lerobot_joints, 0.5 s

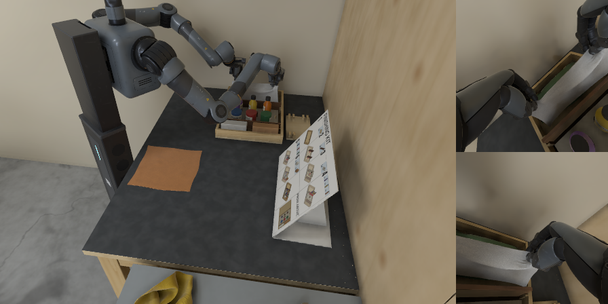R joints 22 31 -4 95 41 -65 -3, 673 -288 969, 17 12 -98, 93 30 20, 0, tips 18 44 121, 24 57 124, 6 53 123, -14 43 56. L joints 92 14 -95 88 57 -85 127, 560 -141 972, 4 -6 -100, -90 -44 -1, 0, tips 17 -43 121, 24 -57 124, 6 -55 123, -14 -43 57. Torso joints 704. Base. Camera -456 -1138 1679, 53 55 -64, 73 -69 1
{"right_j1.pos": 22.5, "right_j2.pos": 31.2, "right_j3.pos": -4.4, "right_j4.pos": 95.1, "right_j5.pos": 41.1, "right_j6.pos": -64.9, "right_j7.pos": -3.3, "right_grip.pos": 0, "right_thumb_x.pos": 17.8, "right_thumb_y.pos": 43.7, "right_thumb_z.pos": 121.2, "right_index_x.pos": 24.4, "right_index_y.pos": 57.2, "right_index_z.pos": 124.1, "right_middle_x.pos": 5.6, "right_middle_y.pos": 53.4, "right_middle_z.pos": 122.8, "right_ring_x.pos": -13.6, "right_ring_y.pos": 42.8, "right_ring_z.pos": 56.2, "left_j1.pos": 91.8, "left_j2.pos": 13.5, "left_j3.pos": -94.9, "left_j4.pos": 87.5, "left_j5.pos": 57.3, "left_j6.pos": -85.3, "left_j7.pos": 127.0, "left_grip.pos": 0, "left_thumb_x.pos": 16.6, "left_thumb_y.pos": -43.0, "left_thumb_z.pos": 121.0, "left_index_x.pos": 24.4, "left_index_y.pos": -57.3, "left_index_z.pos": 124.0, "left_middle_x.pos": 5.6, "left_middle_y.pos": -54.9, "left_middle_z.pos": 123.1, "left_ring_x.pos": -13.5, "left_ring_y.pos": -42.7, "left_ring_z.pos": 56.5, "t1.pos": 703.9, "forward.pos": 0.0, "left.pos": 0.0, "turn_left.pos": 0.0}

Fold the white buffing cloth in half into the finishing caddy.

{"right_j1.pos": 20.8, "right_j2.pos": 30.1, "right_j3.pos": -5.1, "right_j4.pos": 93.9, "right_j5.pos": 39.7, "right_j6.pos": -62.1, "right_j7.pos": -3.6, "right_grip.pos": 0, "right_thumb_x.pos": 20.8, "right_thumb_y.pos": 64.6, "right_thumb_z.pos": 111.1, "right_index_x.pos": 23.4, "right_index_y.pos": 45.0, "right_index_z.pos": 118.8, "right_middle_x.pos": 5.6, "right_middle_y.pos": 43.7, "right_middle_z.pos": 117.8, "right_ring_x.pos": -13.5, "right_ring_y.pos": 42.8, "right_ring_z.pos": 56.1, "left_j1.pos": 90.6, "left_j2.pos": 12.4, "left_j3.pos": -97.4, "left_j4.pos": 86.4, "left_j5.pos": 55.9, "left_j6.pos": -82.9, "left_j7.pos": 127.8, "left_grip.pos": 0, "left_thumb_x.pos": 20.3, "left_thumb_y.pos": -62.8, "left_thumb_z.pos": 111.8, "left_index_x.pos": 23.5, "left_index_y.pos": -44.5, "left_index_z.pos": 118.9, "left_middle_x.pos": 5.6, "left_middle_y.pos": -45.9, "left_middle_z.pos": 118.6, "left_ring_x.pos": -13.5, "left_ring_y.pos": -42.7, "left_ring_z.pos": 56.4, "t1.pos": 705.6, "forward.pos": -0.2, "left.pos": 0.0, "turn_left.pos": 0.0}
